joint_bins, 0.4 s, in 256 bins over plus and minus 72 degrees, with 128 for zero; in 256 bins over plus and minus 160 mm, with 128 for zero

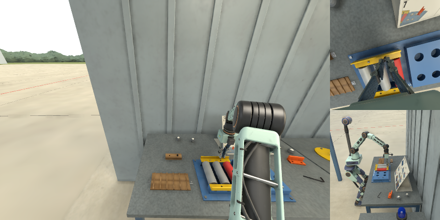R joints 23 40 -4 81 3 59 -26, 554 -242 96, 1 0 -100, -1 -100 0, 10. Torso joints 301. Base. Camera 12 135 664, 91 0 -41, 0 -100 0

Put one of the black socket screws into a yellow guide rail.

128 130 128 128 128 128 128 0 128 128 128 128
